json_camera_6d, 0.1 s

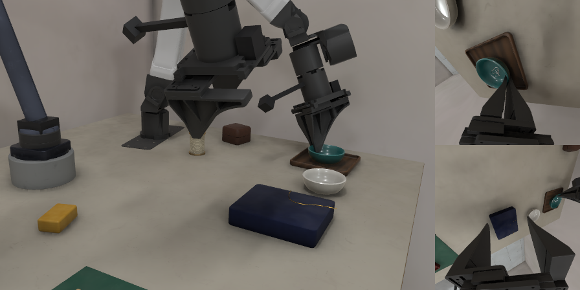R -13 -42 543, 24 78 58, 42 -62 66, 75. L 196 3 818, 33 94 6, -37 7 93, 4. Camera 267, 3 -95 -30
{"right": {"position": [-0.013, -0.042, 0.543], "rotation": [-0.874, -0.084, 0.478, 0.421, -0.623, 0.659], "gripper": 0.075}, "left": {"position": [0.196, 0.003, 0.818], "rotation": [-0.869, 0.326, -0.372, -0.370, 0.070, 0.927], "gripper": 0.004}}

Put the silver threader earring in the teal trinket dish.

{"right": {"position": [-0.014, -0.042, 0.543], "rotation": [-0.877, -0.085, 0.473, 0.416, -0.625, 0.660], "gripper": 0.075}, "left": {"position": [0.196, 0.004, 0.819], "rotation": [-0.868, 0.329, -0.373, -0.372, 0.068, 0.926], "gripper": 0.019}}
